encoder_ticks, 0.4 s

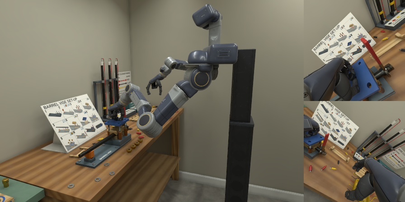R joints 59 96 -77 123 68 -82 66, 443 -184 275, 0 -1 -100, 100 0 0, 69, tips 15 5 125, 24 89 126, 6 89 126, -10 40 66, -21 39 59. L joints 29 50 -64 92 20 -80 40, 583 112 142, 7 0 -100, -100 3 -7, 4, tips 17 -32 107, 19 -57 109, 6 -45 63, -10 -43 56, -22 -42 51. Torso joints 652. Base. Camera -58 1120 501, 37 -91 -20, -93 -37 -2
2719,3137,1170,3446,2820,1117,2794,69,15,5,125,24,89,126,6,89,126,-10,40,66,-21,39,59,2379,2612,1325,3096,2272,1139,2504,4,17,-32,107,19,-57,109,6,-45,63,-10,-43,56,-22,-42,51,652,0,0,2048

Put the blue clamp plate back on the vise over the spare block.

2720,3137,1170,3447,2820,1116,2794,69,15,5,125,24,89,126,6,89,126,-10,40,66,-21,39,59,2369,2610,1327,3093,2258,1128,2524,0,16,-48,95,24,-34,90,6,-45,62,-10,-43,55,-21,-41,52,652,0,0,2048
